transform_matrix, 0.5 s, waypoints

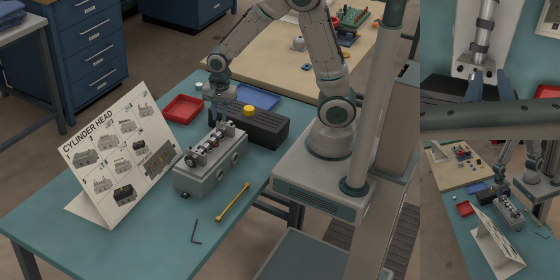R 435 106 160, 0 0 -100, 95 32 0, 22. Camera -289 1296 1144, 43 -66 -61, -84 -54 0
matrix: -0.317 0.949 -0.002 0.435 0.949 0.317 -0.003 0.106 -0.002 -0.003 -1.000 0.160; gripper: 0.022

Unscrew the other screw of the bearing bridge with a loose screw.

matrix: 0.746 0.666 -0.001 0.435 0.666 -0.746 -0.001 0.106 -0.001 0.000 -1.000 0.158
